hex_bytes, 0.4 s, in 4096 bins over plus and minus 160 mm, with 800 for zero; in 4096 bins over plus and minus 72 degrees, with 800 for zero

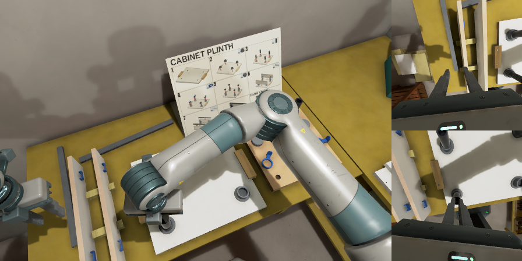R -101 692 156, 0 100 0, 100 0 4, 12. L -393 648 150, 0 100 0, 93 0 38, 44. Base. Camera 817, -1 84 54, 100 1 0

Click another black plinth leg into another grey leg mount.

80180C922800800800E84800800800800800800A78800800800
